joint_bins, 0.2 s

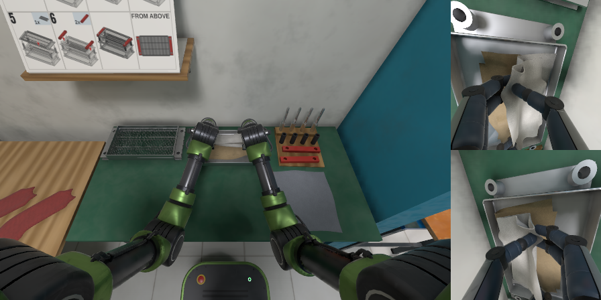R joints -16 14 96 -16 -56 -162, 657 -96 853, 28 0 -96, -96 0 -28, 0, tips 0 9 140, 12 21 145, -12 19 145. L joints -19 16 93 -18 -56 -159, 663 68 854, 28 0 -96, 96 -1 28, 0, tips 0 -13 137, 12 -24 145, -12 -24 146. Torso joints 578. Base. Head 0 55. Camera 106 0 1573, 57 0 -82, 0 -100 0

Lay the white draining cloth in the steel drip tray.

127 124 131 127 130 130 0 128 128 128 128 128 128 128 128 128 127 123 131 127 129 129 0 128 128 128 128 128 128 128 128 128 128 128 128 128 128 128
